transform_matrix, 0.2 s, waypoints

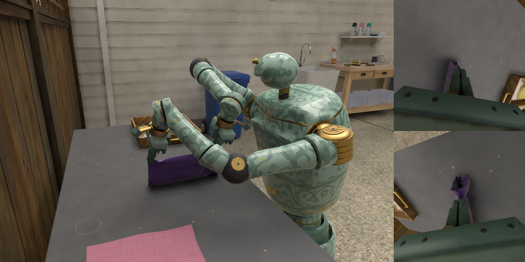R 396 -67 133, 18 -32 -93, -3 94 -33, 2. L 645 -66 133, 21 -33 -92, 1 -94 34, 2. Base. Camera 781 855 563, -30 -89 -33, -95 32 0
right matrix: -0.984 -0.027 0.178 0.396 -0.085 0.943 -0.323 -0.067 -0.159 -0.333 -0.930 0.133; gripper: 0.002
left matrix: 0.978 0.014 0.210 0.645 0.084 -0.940 -0.331 -0.066 0.193 0.341 -0.920 0.133; gripper: 0.002
base: 0.000 0.000 0.000

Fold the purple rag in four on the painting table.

right matrix: -0.985 -0.026 0.168 0.396 -0.082 0.938 -0.338 -0.048 -0.149 -0.347 -0.926 0.123; gripper: 0.003
left matrix: 0.980 0.009 0.199 0.645 0.079 -0.934 -0.349 -0.047 0.182 0.357 -0.916 0.123; gripper: 0.003
